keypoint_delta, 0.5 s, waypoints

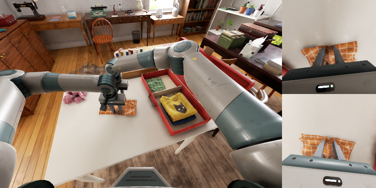R -144 573 450, 0 100 -8, 100 0 -4, 34. L -146 573 361, 1 100 8, -100 0 4, 34. Base. Head 0 48. Camera 587, 0 75 67, 100 0 0

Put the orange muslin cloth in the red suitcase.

R505502500511500499488500500 L503502500513500499489500500
